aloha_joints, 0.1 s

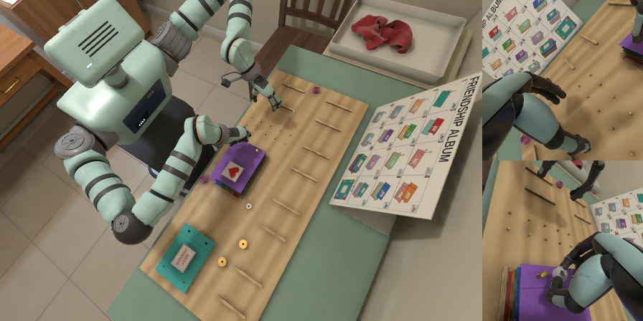R joints 106 41 -69 114 89 -79 71, 485 72 864, 0 0 -100, 62 79 0, 6, tips 15 25 90, 15 50 91, 5 37 53. L joints 139 93 -112 138 90 -75 100, 493 229 893, 0 0 -100, -100 0 0, 64, tips 13 -1 105, 18 -77 106, 4 -78 105. Torso joints 102. Base. Camera 739 -164 1551, -29 24 -93, 84 53 -13
[2.424, 1.622, -1.951, 2.405, 1.575, -1.302, 1.751, 0.79, 0.013, -0.001, 0.105, 0.018, -0.077, 0.106, 0.004, -0.078, 0.105, 1.847, 0.717, -1.209, 1.981, 1.558, -1.375, 1.239, 0.07, 0.015, 0.025, 0.090, 0.015, 0.050, 0.091, 0.005, 0.037, 0.053, 0.102, 0.000, 0.000, 0.000]

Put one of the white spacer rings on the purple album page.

[2.424, 1.622, -1.951, 2.405, 1.575, -1.302, 1.751, 0.80, 0.013, -0.001, 0.105, 0.018, -0.077, 0.106, 0.004, -0.078, 0.105, 1.846, 0.703, -1.217, 1.991, 1.541, -1.380, 1.264, 0.00, 0.015, 0.030, 0.088, 0.016, 0.045, 0.089, 0.005, 0.037, 0.054, 0.102, 0.000, 0.000, 0.000]
